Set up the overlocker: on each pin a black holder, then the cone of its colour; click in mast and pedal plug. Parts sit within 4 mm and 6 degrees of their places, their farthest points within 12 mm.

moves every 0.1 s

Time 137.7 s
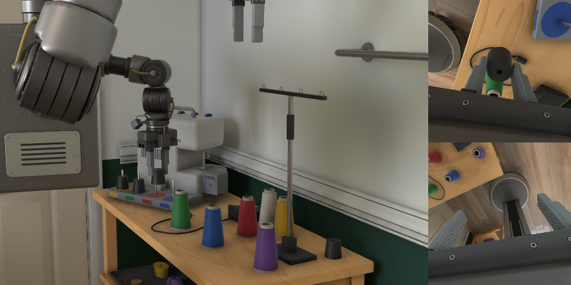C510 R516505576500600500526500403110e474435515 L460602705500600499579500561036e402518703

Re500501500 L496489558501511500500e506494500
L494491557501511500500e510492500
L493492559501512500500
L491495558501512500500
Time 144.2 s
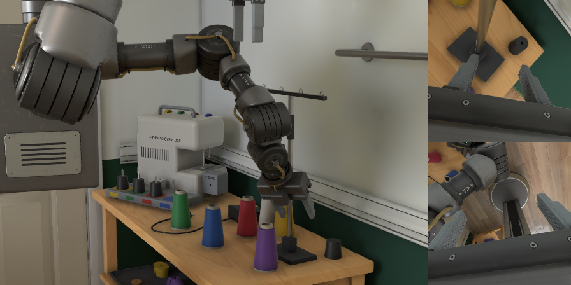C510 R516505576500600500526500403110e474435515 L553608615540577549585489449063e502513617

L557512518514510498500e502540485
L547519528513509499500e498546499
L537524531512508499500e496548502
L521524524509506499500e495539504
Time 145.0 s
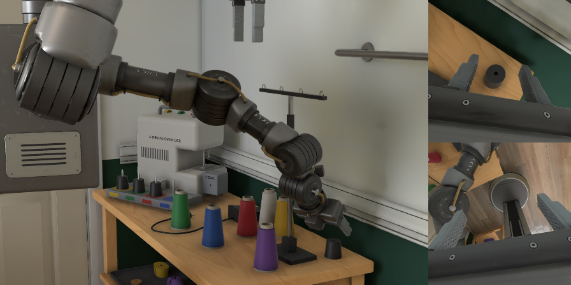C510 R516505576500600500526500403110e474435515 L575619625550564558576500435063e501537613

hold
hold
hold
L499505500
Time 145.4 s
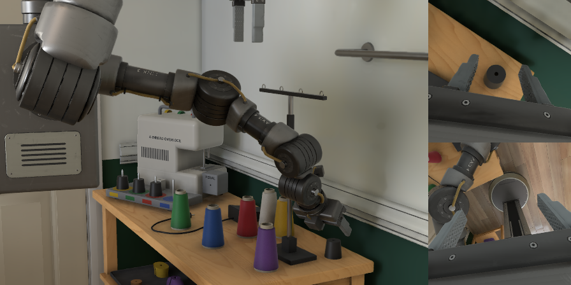C510 R516505576500600500526500403110e474435515 L575620625550564558576500435063e501537613

L500510500
L500518500e496519498
L500521500e494523500
L499521501e494522500
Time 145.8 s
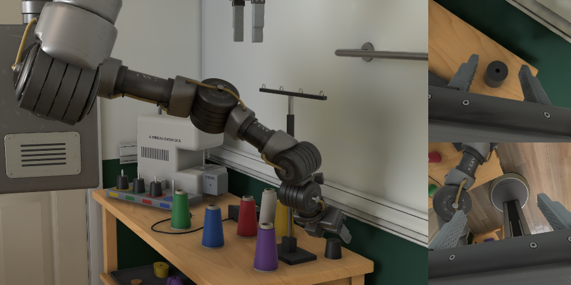C510 R516505576500600500526500403110e474435515 L575625625549564558576500435063e500543613

L500516501e495516500
Le498509499
L500503500
hold
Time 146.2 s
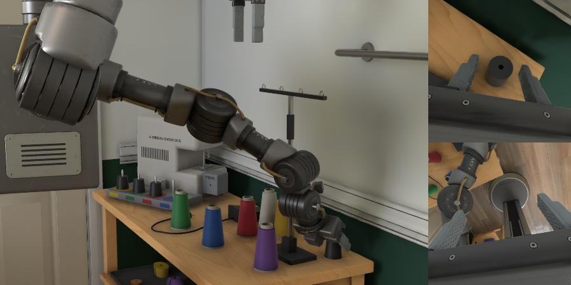C510 R516505576500600500526500403110e474436515 L575629626550564559576500435063e498547612

L500500500500500500469
hold
hold
hold
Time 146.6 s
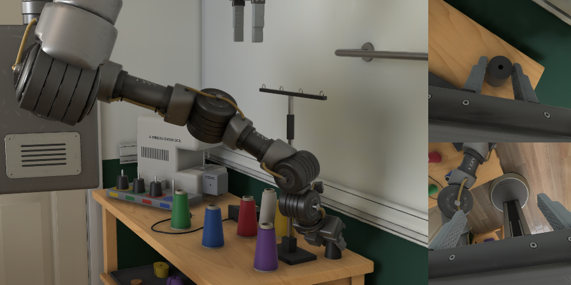C510 R516505576500600500526500403110e474436515 L575630626550564559576500435037e498547612

hold
hold
L499500500500500500495
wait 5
L500493500
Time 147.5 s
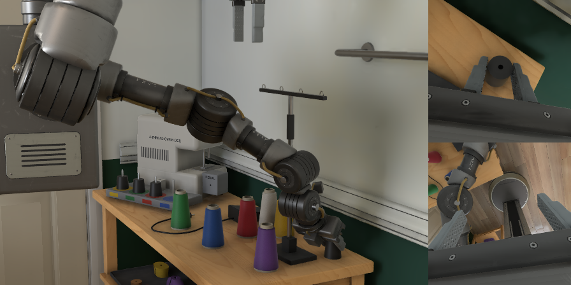C510 R516505576500600500526500403110e474436515 L574630626550564559576500435037e498547612

L499485498
L493473491500502500500
L484467482500504500500
L472466474500509500500
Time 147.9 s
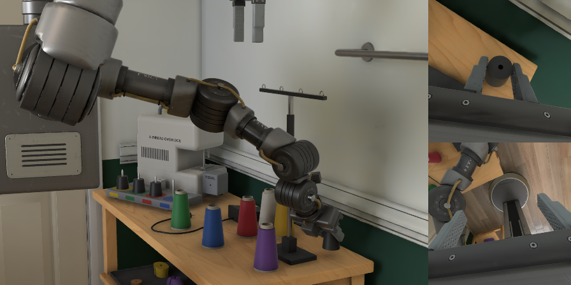C510 R517505576500600500526500403110e474436515 L572621623551564557575500433037e500540617

L462470470500513500500e501473525
L454475475500516500500e501467522
L450478483500516500500e502461515
L447481499500514501500e501454511
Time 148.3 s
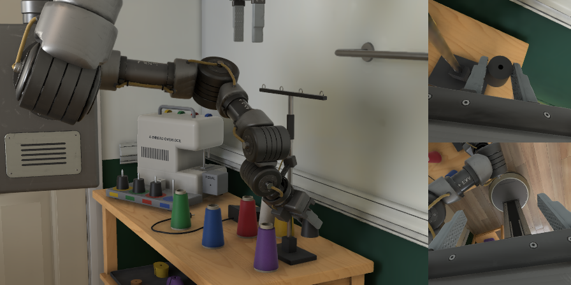C510 R516505576500600500526500403110e474435515 L556611613562564546560499420037e501527626

L447482513500512501500e501451508
L450483529500509501500e497452511
L456486540500505501500e493464520
L463488548
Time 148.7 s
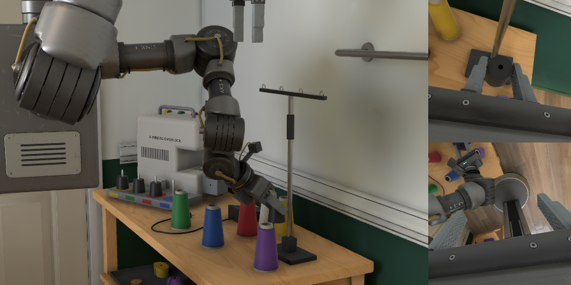C510 R516505576500600500526500403110e474435515 L537604622567564537549499413037e500510631

L468488552
L472489555501497500500
L475490557501495500500
L478491558500492500500
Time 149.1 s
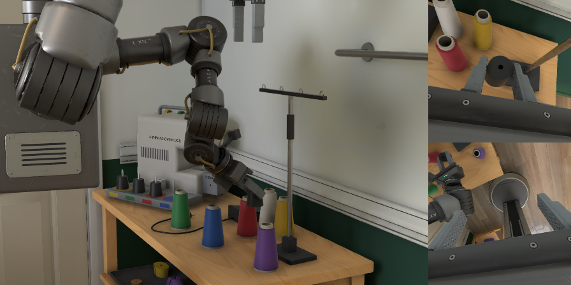C510 R516505577500600500526500403110e474435515 L526600642566564539551500414037e492505649

L479492559500491500500e460494561
L480492559500489500500e454500561
L479493560500487500500e453503555
L478493560500485500500e455502546
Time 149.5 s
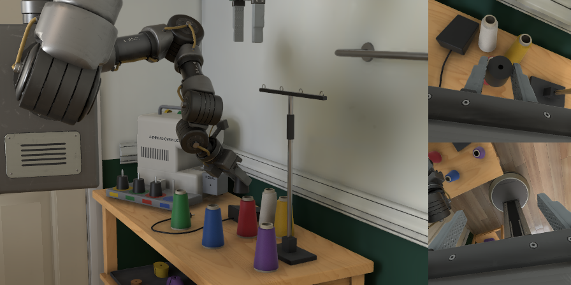C510 R516505576500600500526500403110e474435515 L519597665560564548563500422037e476504672

L476494559500484500500e456505540
L473494557500482500500e459505533
L469495556500481500500e464503526
L466495555501480500500e468498520
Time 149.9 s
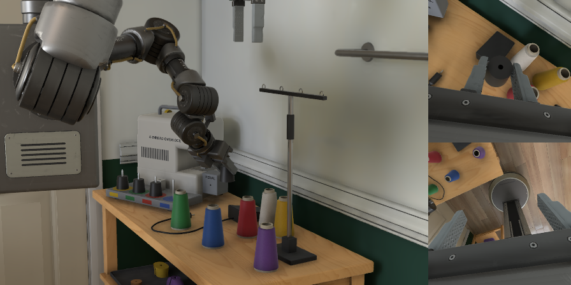C510 R516505576500600500526500403110e474435515 L509595687547565560579499438037e460506686

L463496553501480500500e470497517
L460496550501481500500e469498516
L458497548500481500500e464499517
L457498547500482500500e463501516
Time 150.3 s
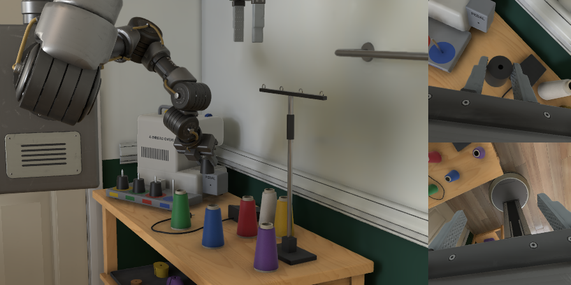C510 R516505576500600500526500403110e474435515 L494594707531564570592500460037e448505693

L457499547500483500500
L456502547500484501500e456511516
L458506545500485501500e453519515
L462513541501487500500e458525512
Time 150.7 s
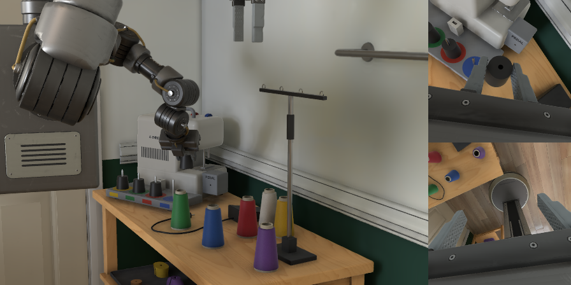C510 R516505576500600500526500403110e474435515 L478594725514565575598500481037e431509699

L468518536501489500500e465525507
L478520524501492500500e480522504
L489517512500496500500e490516503
L497511503
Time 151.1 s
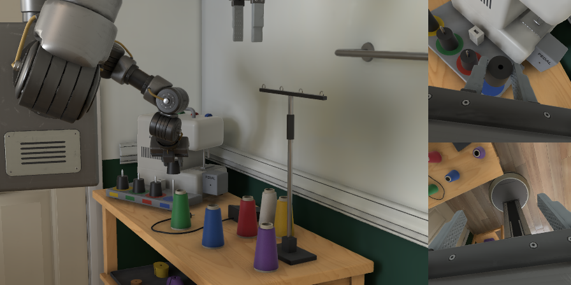C510 R516505577500600500526500403110e474435515 L469602736506564576600500493037e422517702

hold
hold
hold
hold
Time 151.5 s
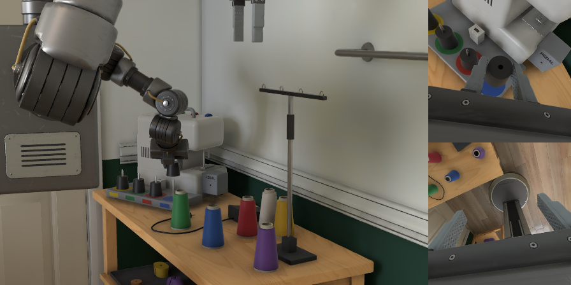C510 R516505576500600500526500403110e474435515 L469603736506564576600500493037e421518702

L500505499
L500509499
L500512499e501509500
L500514499e501510500
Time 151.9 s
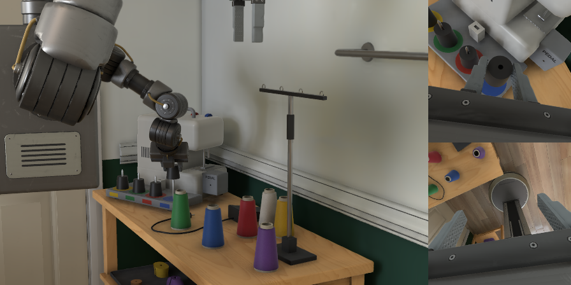C510 R516505576500600500526500403110e474435515 L469605736506565576600500492037e422519702

L500519500e503512498
L500524500e505513498
L500528499e505517498
L500529499
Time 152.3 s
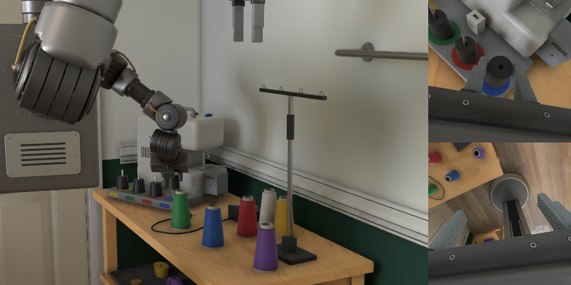C510 R516505576500600500526500403110e474435515 L469614736505564576600500493037e424525701

L500524500
L500517500500500500527
L500509499
hold
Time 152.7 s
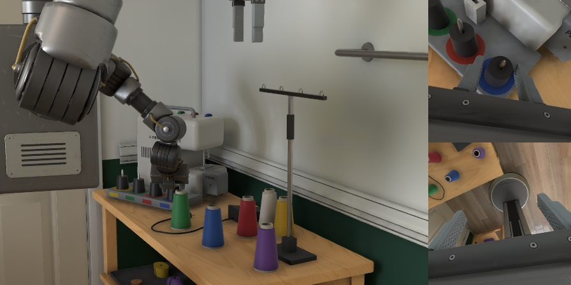C510 R516505577500600500526500403110e474435515 L469622736505564576600501493055e426529700

hold
L500499500
hold
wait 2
L500492500
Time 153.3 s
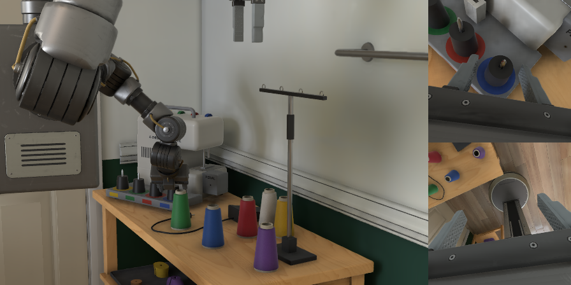C510 R516505576500600500526500403110e474435515 L469622736505564576600500493064e426529700

L500483500
L500471499499501500500
L502463497498503501500
L509461492496508504500
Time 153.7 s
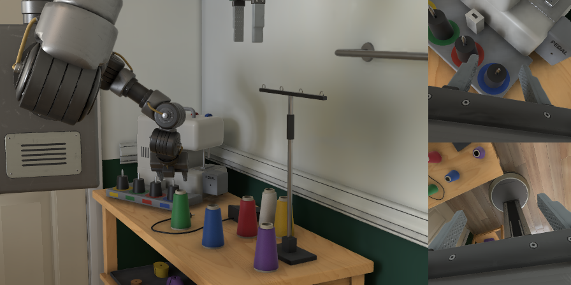C510 R516505577500600500526500403110e474435515 L470610735507566575599501490064e421525702

L518465485493512507500
L526473478491516508500
L532479473491517508500
L535485471491518507500
